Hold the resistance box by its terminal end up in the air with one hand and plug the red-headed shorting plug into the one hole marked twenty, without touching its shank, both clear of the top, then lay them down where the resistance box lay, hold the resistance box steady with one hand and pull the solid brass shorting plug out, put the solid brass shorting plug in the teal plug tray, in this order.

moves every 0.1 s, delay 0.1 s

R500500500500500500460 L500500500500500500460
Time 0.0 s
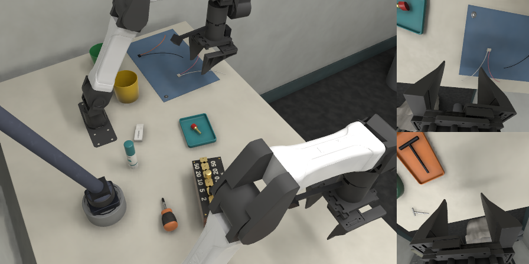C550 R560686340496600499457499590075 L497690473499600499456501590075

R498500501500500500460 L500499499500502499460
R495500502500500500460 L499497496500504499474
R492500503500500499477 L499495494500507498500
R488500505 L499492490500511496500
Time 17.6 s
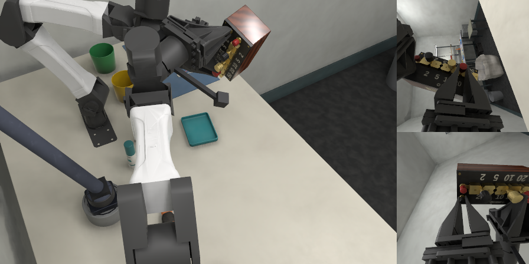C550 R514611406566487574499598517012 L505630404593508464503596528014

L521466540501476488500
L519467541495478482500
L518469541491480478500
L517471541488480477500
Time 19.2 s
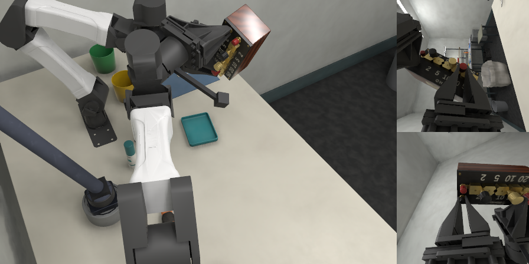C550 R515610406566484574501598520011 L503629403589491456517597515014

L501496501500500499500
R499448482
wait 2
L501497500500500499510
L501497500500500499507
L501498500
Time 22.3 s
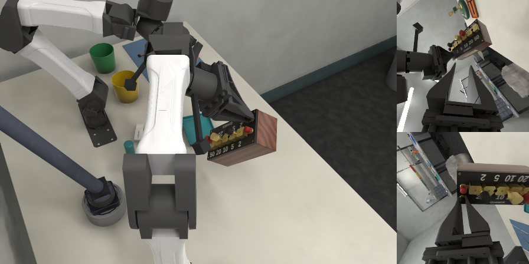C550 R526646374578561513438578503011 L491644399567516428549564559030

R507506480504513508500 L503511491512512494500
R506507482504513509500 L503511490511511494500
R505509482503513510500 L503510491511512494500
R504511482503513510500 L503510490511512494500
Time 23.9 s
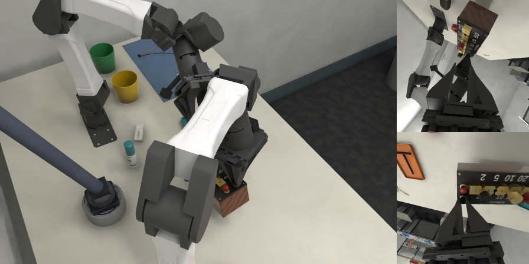C550 R518678358521597491427522565011 L497660384530542414591514539030

R488509500515517508500 L504510491509511493500
R489509502516517508500 L504510491509511494500
R489508506517517507500 L504510490509511494500
R490508509517516507500 L505509490509510494500
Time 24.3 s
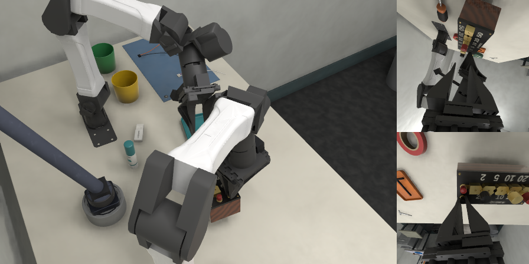C550 R515687355511599499444507582011 L498664380521549416597501525030

R492507512516514506500 L504509490508510494500
R494506513514509505500 L504509491507509494500
R496504513 L503509492506508495500
R497503512509502502500 L503508494506507496500
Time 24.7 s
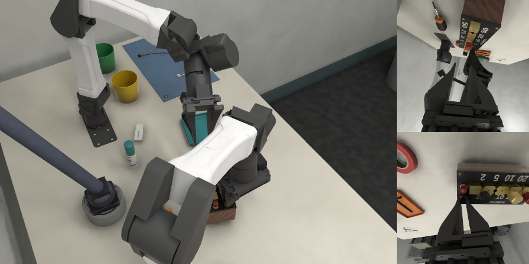C550 R514693355507600503454500589011 L499667377515555418599493514030

R497503510507501501500 L503506496505505497500
R498503507503501500500 L503503497503503498500
R499504503501501499500
R500504502500501499500 L502501499
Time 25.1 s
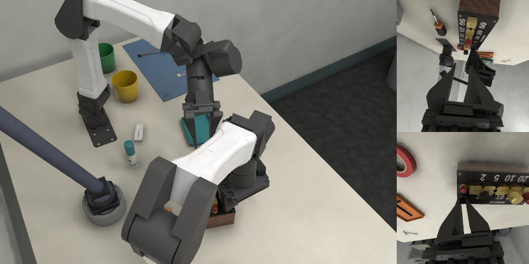C550 R513696354507600502454502589011 L500669376513557419599490508030

R500504502500501500517
hold
hold
hold
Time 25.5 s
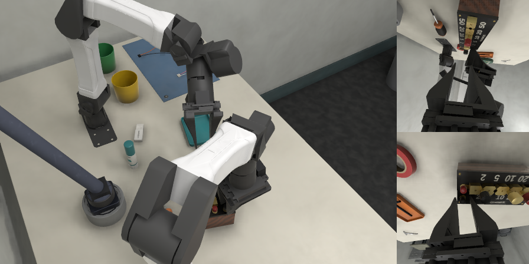C550 R513696354507600502454502589028 L500669376513557419599490508030

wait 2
R500499503500501502500 L502509494501500501500
R501495504501501503500 L503517488501499501500
R502494504 L505523481
R503495504501501501500 L505527479501499502500
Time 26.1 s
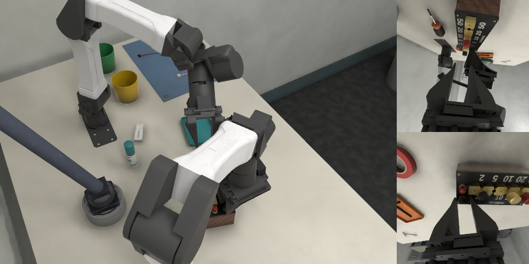C550 R513696354505600502454501589028 L501671373513557419599489509030

L505528482501499502500
L503527486
R501499501 L500523491
L499519494
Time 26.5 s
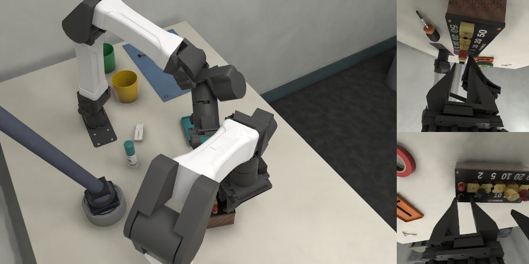C550 R513695354505600502455500589028 L503680366513558419599490509030

L499514497
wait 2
L499507499
hold
L498506500
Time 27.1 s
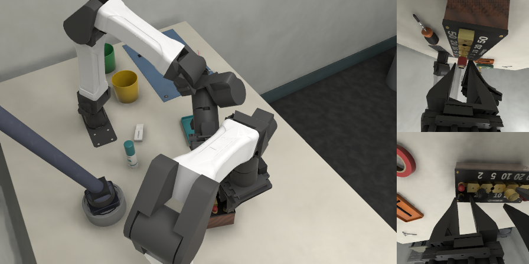C550 R513695354505600502455500589028 L503682365513557419599490509030

L498504500500499500500
hold
hold
hold
hold
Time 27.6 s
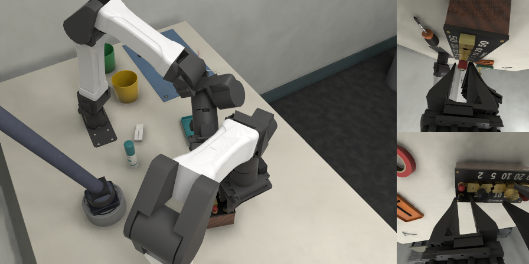C550 R513695354505600502455500589028 L502683366513558419599490509030

R501505499499500500500 L499498499
R501509497498500500472 L499496499500500500470
R501510496
hold
L500495499
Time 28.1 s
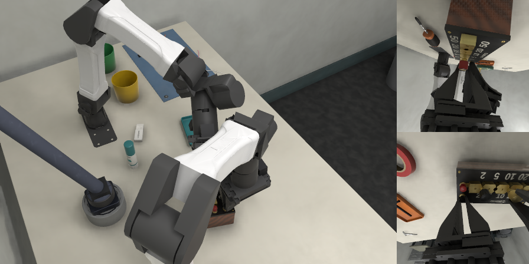C550 R514696354506600501455502589011 L502683366513558419599491509015

hold
R499507496498500501500 L502491498498500498500
R499508492496500500500 L504484496496501496500
R500515485492499500500 L506466493492502492500
R502521479488499499500 L508449491488502488500
R501523478487499499500 L510443489486497487500
R501523477 L511440488484492487500
L513437488483488485500
L515434487482486484500
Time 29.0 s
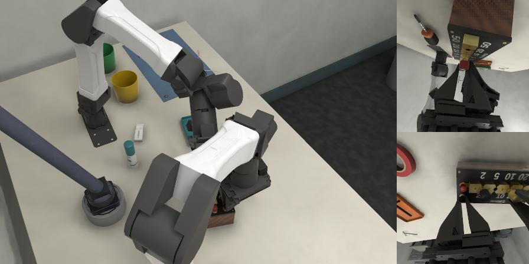C550 R514696354506600501455502589011 L503682366520557420598492519014

R501523476486499500500 L517431487481485483500
L519429487481486482500
L520426486481486480500
L522424486481487479500
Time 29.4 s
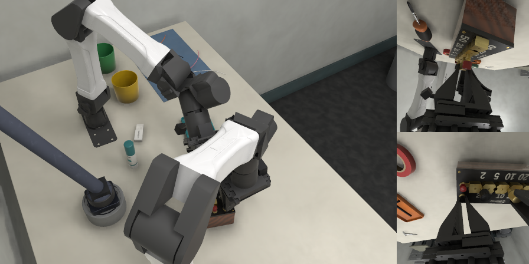C550 R514696354506600501455502589011 L503681366536555425592494540014

L521427487483497478500
L519431487485508478500
L517434486487515478500
L515438486488518479500
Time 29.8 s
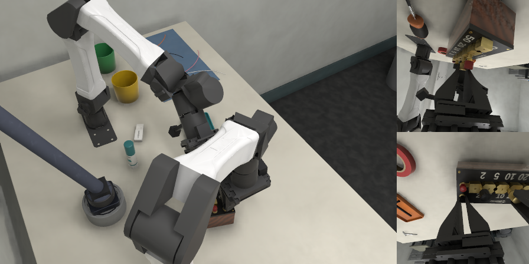C550 R514696354506600501455502589011 L503680367539554425590494542014

L513447486491519481500
L508464490495519485500
L502486495500518492500
L499503498504516498500
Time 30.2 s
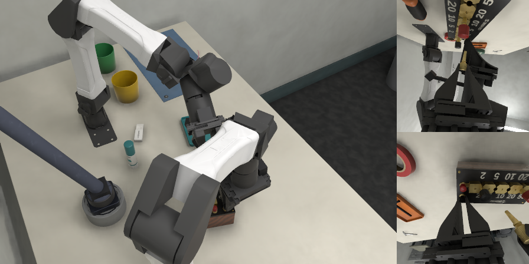C550 R514696354506600501455502589011 L506667364530543415595482524014

L500509500504511501500
hold
hold
hold
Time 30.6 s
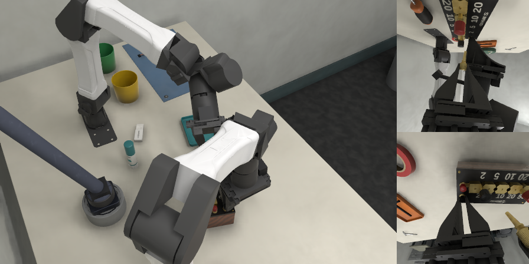C550 R514696354506600501455502589011 L505668363518546413598480509014

R501518481489499500500 L501496501
R500512487493500501500 L499495504500501499500
R500506494496500501500 L500494509503501498500
R500501499499500501517 L500491513505501497500
R501501500500500501500 L501488517508501495500
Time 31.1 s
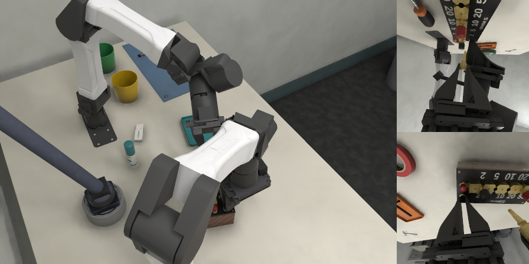C550 R514696354506600501455502589011 L504669365517548414598480508014

R501500501 L503487520511502494500
R501497501 L504488523513502493500
R501492501 L504489524514502493500
R501486501 L503496526516502493500
